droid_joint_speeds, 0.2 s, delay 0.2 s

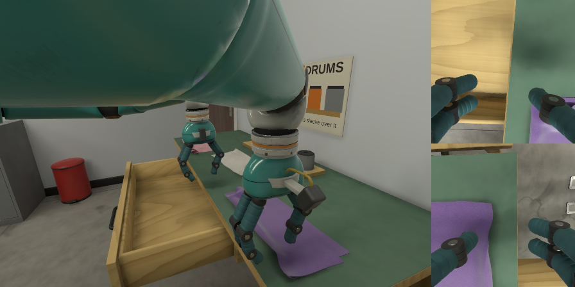R joints 107 43 -90 64 -77 80 42, 608 -138 923, 2 0 -100, -100 -1 -2, 49, tips 0 -34 145, 12 32 147, -12 33 147. L joints 88 43 -55 75 -103 99 48, 579 154 925, 2 1 -100, 100 1 2, 50, tips 0 34 145, 12 -33 146, -12 -33 146. Torso joints 452. Base. Camera 449 -355 1160, 31 91 -28, 94 -33 -5

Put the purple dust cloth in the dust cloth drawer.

[-0.01, -0.10, 0.01, -0.21, 0.00, 0.00, -0.11, 0.61, 0.000, 0.000, 0.000, 0.000, 0.000, 0.000, 0.000, 0.000, 0.000, 0.24, -0.42, -0.09, -0.79, -0.07, -0.12, -0.29, 0.60, 0.000, 0.000, 0.000, 0.000, 0.000, 0.000, 0.000, 0.000, 0.000, 0.000, 0.000, 0.000, 0.00]
